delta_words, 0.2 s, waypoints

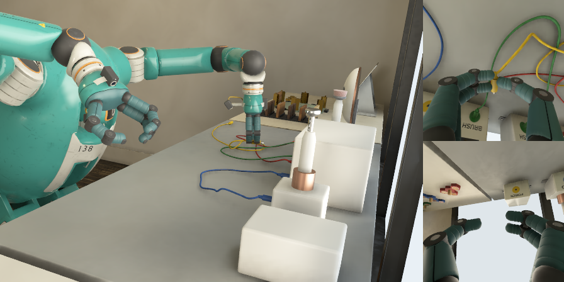R -111 187 684, 63 57 -53, 65 -1 76, 37, tips 0 -28 129, 12 27 130, -12 27 130. L 148 313 1214, 10 99 -3, 8 2 100, 4, tips 0 13 130, 12 -6 131, -12 -9 132. Base. Camera 1189, 2 25 97, 100 -8 0

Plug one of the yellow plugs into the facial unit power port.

R right 0 tipaway 0 close 1t500500500i500500500m500500500 L right 9 down 5 near 65 tipnear 1 cw 9 close 4t500484489i500512493m500514492 B500500500
